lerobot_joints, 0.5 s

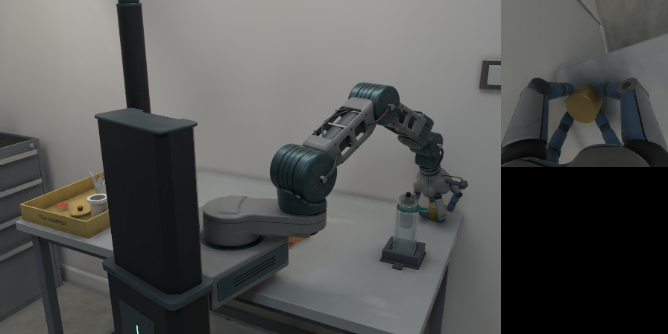R joints 57 -48 55 73 -2 28 -137, 738 -216 31, 42 -4 -91, -58 76 -29, 58, tips 0 -39 157, 39 0 157, 0 39 157, -39 0 157. Torso joints 582. Base. Camera -680 -766 650, 69 65 -31, 68 -73 -2
{"j1.pos": 56.7, "j2.pos": -48.3, "j3.pos": 54.8, "j4.pos": 72.9, "j5.pos": -1.6, "j6.pos": 27.8, "j7.pos": -137.1, "grip.pos": 36, "thumb_x.pos": 0.0, "thumb_y.pos": -38.8, "thumb_z.pos": 157.2, "index_x.pos": 38.9, "index_y.pos": 0.0, "index_z.pos": 157.1, "middle_x.pos": 0.0, "middle_y.pos": 38.6, "middle_z.pos": 157.2, "ring_x.pos": -38.7, "ring_y.pos": 0.0, "ring_z.pos": 157.2, "t1.pos": 581.9, "forward.pos": 0.0, "left.pos": 0.0, "turn_left.pos": 0.0}

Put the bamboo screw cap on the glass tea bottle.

{"j1.pos": 49.8, "j2.pos": -40.0, "j3.pos": 56.6, "j4.pos": 64.8, "j5.pos": -1.3, "j6.pos": 45.9, "j7.pos": -138.6, "grip.pos": 37, "thumb_x.pos": 0.0, "thumb_y.pos": -38.8, "thumb_z.pos": 157.4, "index_x.pos": 39.1, "index_y.pos": 0.0, "index_z.pos": 157.4, "middle_x.pos": 0.0, "middle_y.pos": 39.1, "middle_z.pos": 157.4, "ring_x.pos": -39.1, "ring_y.pos": 0.0, "ring_z.pos": 157.4, "t1.pos": 581.9, "forward.pos": 0.0, "left.pos": 0.0, "turn_left.pos": 0.0}
